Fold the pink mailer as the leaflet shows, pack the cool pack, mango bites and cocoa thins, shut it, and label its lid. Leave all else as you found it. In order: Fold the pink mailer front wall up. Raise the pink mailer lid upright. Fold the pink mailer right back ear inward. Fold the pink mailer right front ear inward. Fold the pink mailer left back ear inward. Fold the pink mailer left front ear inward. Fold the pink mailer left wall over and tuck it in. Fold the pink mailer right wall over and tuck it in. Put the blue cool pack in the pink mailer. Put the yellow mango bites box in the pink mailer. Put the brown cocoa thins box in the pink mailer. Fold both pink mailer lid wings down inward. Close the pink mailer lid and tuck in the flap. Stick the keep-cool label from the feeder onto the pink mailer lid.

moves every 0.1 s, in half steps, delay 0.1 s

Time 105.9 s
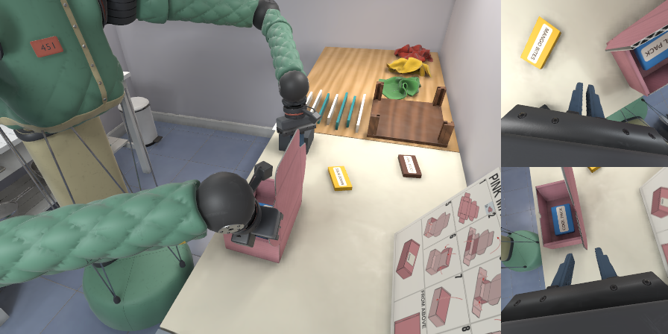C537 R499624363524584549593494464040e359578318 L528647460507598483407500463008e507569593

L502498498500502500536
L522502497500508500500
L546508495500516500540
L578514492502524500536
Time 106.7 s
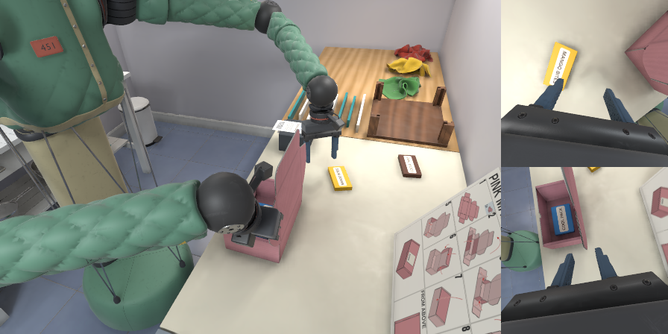C537 R499624363524584549593494464040e359578318 L549652458502599483401500485075e509571586

L562506494500520498500
L528502497
hold
hold
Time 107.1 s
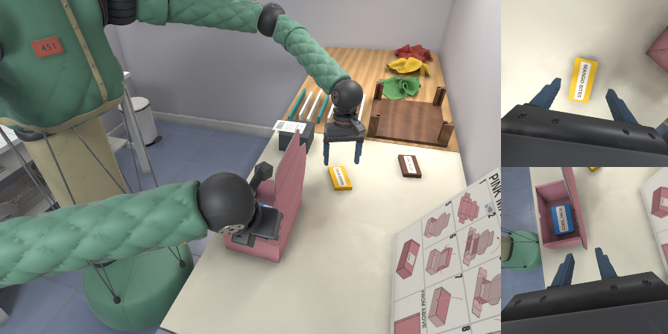C537 R499624363524584549593494464040e359578318 L562655456499599483400499500084e511572579

hold
L498512500500500500497
L500530502
L498546502500498500500
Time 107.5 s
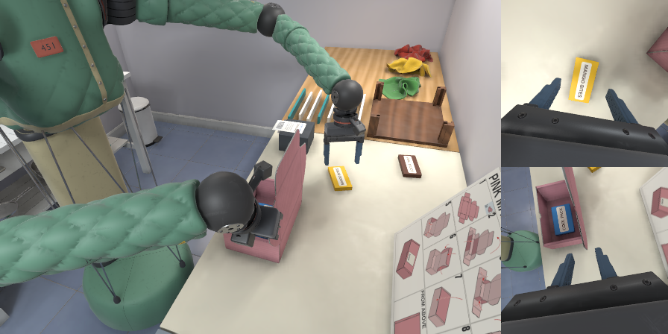C537 R499624363524584548593494464040e359578318 L563657456500599483400500500081e511573579

L498552502500498500497
L498546502
L498536502500500498497
L498528502
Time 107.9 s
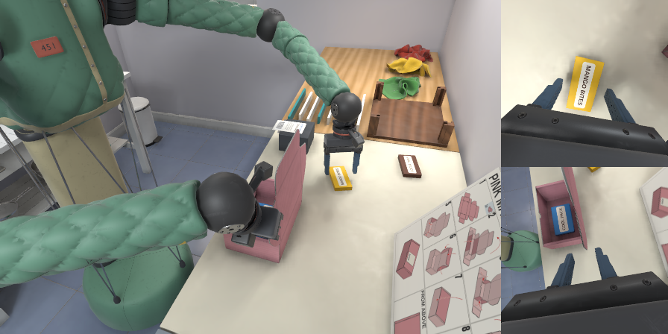C537 R499624363524584549593494464040e359578318 L563667457499598483400499499075e510577577

L498518500500500498497
L498508500500500500500
hold
hold
